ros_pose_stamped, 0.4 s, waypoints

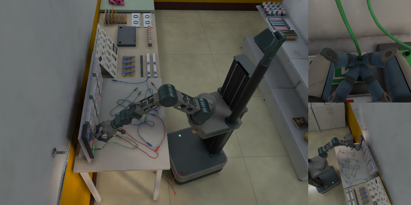R 795 -18 889, 69 -15 -71, 67 50 55, 5, tips 0 -16 155, 18 0 156, 0 8 153, -8 0 153. Base. Camera 750 764 2189, -23 -57 -79, -94 33 4
pose: {position: {x: 0.7953, y: -0.0178, z: 0.8891}, orientation: {x: 0.482, y: 0.789, z: 0.127, w: 0.359}}
gripper: {position: 0.0053}
thumb: {thumb_x: 0.0000, thumb_y: -0.0162, thumb_z: 0.1549}
index: {index_x: 0.0180, index_y: 0.0000, index_z: 0.1557}
middle: {middle_x: 0.0000, middle_y: 0.0081, middle_z: 0.1528}
ring: {ring_x: -0.0084, ring_y: 0.0000, ring_z: 0.1530}
base: {forward: 0.0000, left: 0.0000, turn_left: 0.000}

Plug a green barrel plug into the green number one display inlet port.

pose: {position: {x: 0.8029, y: -0.0214, z: 0.8926}, orientation: {x: 0.481, y: 0.786, z: 0.129, w: 0.367}}
gripper: {position: 0.0000}
thumb: {thumb_x: 0.0000, thumb_y: 0.0080, thumb_z: 0.1398}
index: {index_x: -0.0212, index_y: 0.0000, index_z: 0.1256}
middle: {middle_x: 0.0000, middle_y: -0.0228, middle_z: 0.1268}
ring: {ring_x: 0.0235, ring_y: 0.0000, ring_z: 0.1260}
